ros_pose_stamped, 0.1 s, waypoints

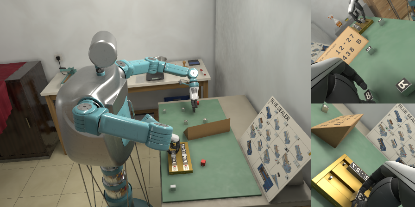R 357 -21 44, 1 -1 -100, 99 13 1, 8, tips 15 31 124, 16 64 125, 6 45 62. L 458 417 43, 0 0 -100, -16 99 0, 16, tips 16 -25 125, 15 -68 126, 6 -44 74. Base. Camera 498 -1062 912, -17 86 -48, 99 14 -10
right_pose: {position: {x: 0.3571, y: -0.0211, z: 0.0440}, orientation: {x: 0.661, y: 0.750, z: 0.000, w: 0.009}}
right_gripper: {position: 0.0080}
right_thumb: {thumb_x: 0.0154, thumb_y: 0.0315, thumb_z: 0.1241}
right_index: {index_x: 0.0157, index_y: 0.0640, index_z: 0.1252}
right_middle: {middle_x: 0.0064, middle_y: 0.0450, middle_z: 0.0622}
left_pose: {position: {x: 0.4578, y: 0.4171, z: 0.0427}, orientation: {x: 0.081, y: -0.997, z: 0.002, w: 0.001}}
left_gripper: {position: 0.0156}
left_thumb: {thumb_x: 0.0156, thumb_y: -0.0252, thumb_z: 0.1246}
left_index: {index_x: 0.0155, index_y: -0.0680, index_z: 0.1258}
left_middle: {middle_x: 0.0061, middle_y: -0.0436, middle_z: 0.0742}
base: {forward: 0.0000, left: 0.0000, turn_left: 0.000}

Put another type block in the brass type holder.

right_pose: {position: {x: 0.3571, y: -0.0221, z: 0.0431}, orientation: {x: 0.662, y: 0.750, z: -0.002, w: 0.008}}
right_gripper: {position: 0.0093}
right_thumb: {thumb_x: 0.0156, thumb_y: 0.0311, thumb_z: 0.1238}
right_index: {index_x: 0.0157, index_y: 0.0660, index_z: 0.1252}
right_middle: {middle_x: 0.0064, middle_y: 0.0445, middle_z: 0.0629}
left_pose: {position: {x: 0.4598, y: 0.4174, z: 0.0367}, orientation: {x: 0.083, y: -0.997, z: 0.000, w: -0.001}}
left_gripper: {position: 0.0076}
left_thumb: {thumb_x: 0.0156, thumb_y: -0.0352, thumb_z: 0.1226}
left_index: {index_x: 0.0165, index_y: -0.0590, index_z: 0.1238}
left_middle: {middle_x: 0.0061, middle_y: -0.0436, middle_z: 0.0722}
base: {forward: 0.0004, left: -0.0007, turn_left: 0.000}
